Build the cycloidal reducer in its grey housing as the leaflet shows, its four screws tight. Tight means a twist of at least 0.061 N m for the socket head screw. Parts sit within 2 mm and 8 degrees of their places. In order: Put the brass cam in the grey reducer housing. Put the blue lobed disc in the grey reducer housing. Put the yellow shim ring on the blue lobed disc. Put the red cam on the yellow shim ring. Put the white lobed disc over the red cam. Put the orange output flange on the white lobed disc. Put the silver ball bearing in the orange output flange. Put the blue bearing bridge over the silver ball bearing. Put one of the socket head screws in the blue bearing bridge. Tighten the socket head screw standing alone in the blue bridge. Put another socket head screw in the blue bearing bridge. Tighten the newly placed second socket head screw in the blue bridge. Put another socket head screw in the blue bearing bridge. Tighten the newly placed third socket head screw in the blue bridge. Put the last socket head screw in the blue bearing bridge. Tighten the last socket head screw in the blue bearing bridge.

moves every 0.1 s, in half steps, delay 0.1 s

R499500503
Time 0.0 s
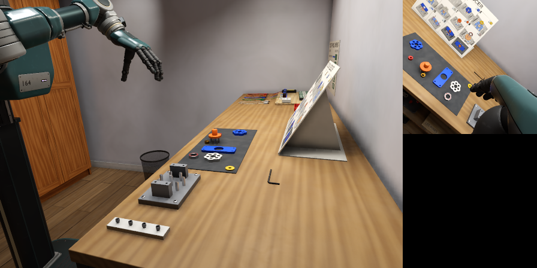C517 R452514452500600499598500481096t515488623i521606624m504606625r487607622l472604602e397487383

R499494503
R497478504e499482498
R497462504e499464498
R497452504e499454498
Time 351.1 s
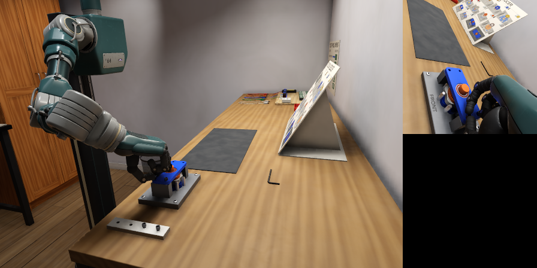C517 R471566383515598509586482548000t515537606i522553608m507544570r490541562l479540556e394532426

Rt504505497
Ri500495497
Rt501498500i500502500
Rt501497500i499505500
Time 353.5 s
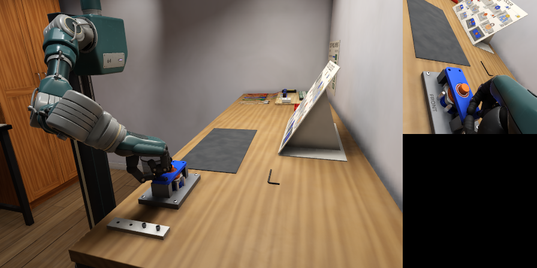C517 R471566383515598509586482548000t518536606i519554608m507544570r490541562l479540556e394532426

Rt498498499i501503499
Rt495499500i505501500
Rt492500500i508498500
Rt492501500i507497500
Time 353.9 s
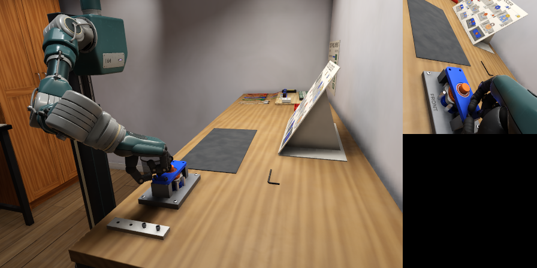C517 R470566382515598509586483548003t516534605i521558608m507544570r490541562l479540556e394532427

Rt496502501i503496500
Rt501505500i498495499
Rt504507499i495493498
Rt505507498i496493498
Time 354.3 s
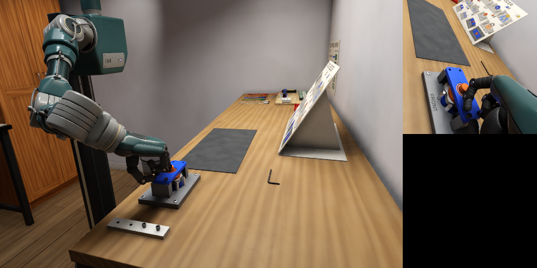C517 R470566383515598509586482548000t510536606i526554608m507544570r490541562l479540556e394532427

Rt504504499i497495498
Rt505504498
Ri497496497
Rt505504497
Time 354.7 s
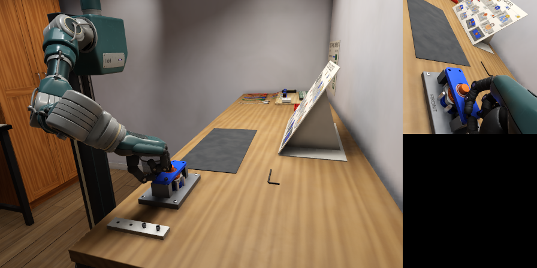C517 R471566383515598509586482548000t512538607i524552608m507544570r490541562l479540556e394532426

Rt505504497
Rt505504497i498495497
hold
Rt504505497
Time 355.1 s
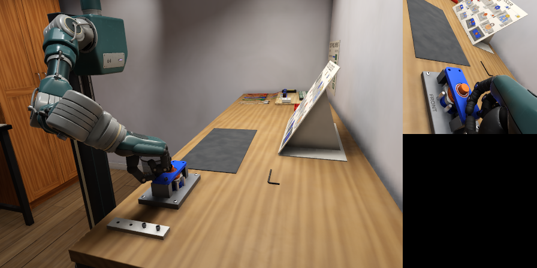C517 R471566383515598509586482548000t516537606i521553608m507544570r490541562l479540556e394532426

hold
Rt502498499i499503499
Rt501497499i498505499
Rt500497500i499505500
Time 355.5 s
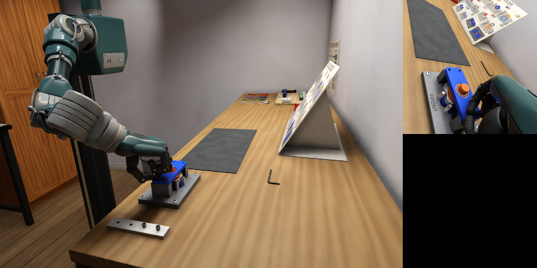C517 R471566383515598509586482548000t518536606i520554608m507544570r490541562l479540556e394532426

Rt496498500i503502500
Rt493500500i507499500
Rt492501500i508497500
Rt494502500i504497500
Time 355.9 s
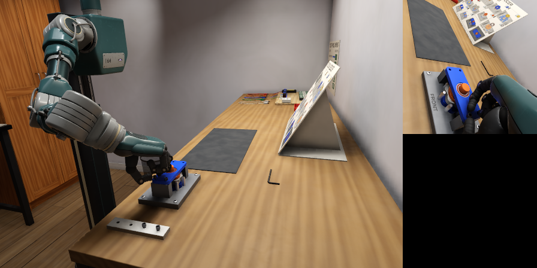C517 R470566382515598509586482548003t515534605i522558608m507544570r490541562l479540556e394532426

Rt499504500i500495499
Rt503506499i497493498
Rt505508499i496492498
Rt505505499i497495498
